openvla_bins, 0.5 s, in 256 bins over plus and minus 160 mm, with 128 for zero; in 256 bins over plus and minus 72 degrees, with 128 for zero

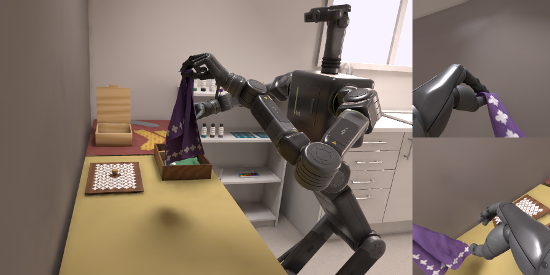R -70 -82 1316, -24 50 -83, -97 -13 20, 50, tips 15 14 124, 23 79 125, 7 79 125, -10 40 66, -22 39 60. L -64 -212 1051, -97 12 22, 17 96 24, 0, tips 14 -36 125, 23 -49 125, 8 -50 126, -10 -43 56, -22 -41 51. Base. Camera 587, 7 -96 -28

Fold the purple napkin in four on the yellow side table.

134 144 111 128 134 130 103 128 133 128 128 124 128 128 124 128 128 128 128 128 128 128 123 130 118 130 109 123 0 128 128 128 128 128 128 128 128 128 128 128 128 128 128 128 128 128 128
